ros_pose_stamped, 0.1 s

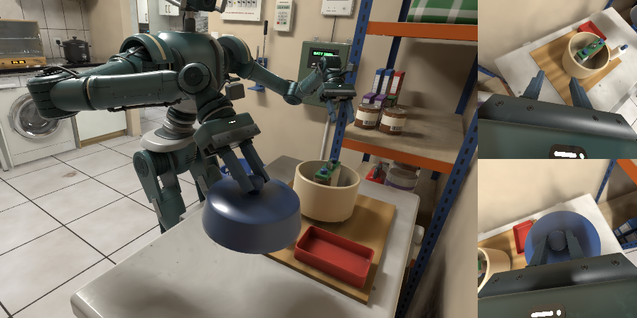R 570 -416 1085, 71 -10 -69, -14 -99 0, 33. L 563 125 1082, 50 -51 -70, -71 -71 0, 50. Base. Camera 788 -804 1325, -50 76 -41, 82 57 6
right_pose: {position: {x: 0.5697, y: -0.4162, z: 1.0849}, orientation: {x: 0.917, y: -0.066, z: 0.392, w: 0.028}}
right_gripper: {position: 0.0332}
left_pose: {position: {x: 0.5634, y: 0.1247, z: 1.0815}, orientation: {x: 0.851, y: -0.352, z: 0.359, w: 0.151}}
left_gripper: {position: 0.0498}
base: {forward: 0.0000, left: 0.0000, turn_left: 0.000}

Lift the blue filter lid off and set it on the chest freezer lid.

right_pose: {position: {x: 0.5666, y: -0.4338, z: 1.0399}, orientation: {x: 0.916, y: -0.078, z: 0.391, w: 0.033}}
right_gripper: {position: 0.0000}
left_pose: {position: {x: 0.5632, y: 0.1250, z: 1.0817}, orientation: {x: 0.851, y: -0.352, z: 0.359, w: 0.151}}
base: {forward: -0.0002, left: -0.0002, turn_left: 0.000}
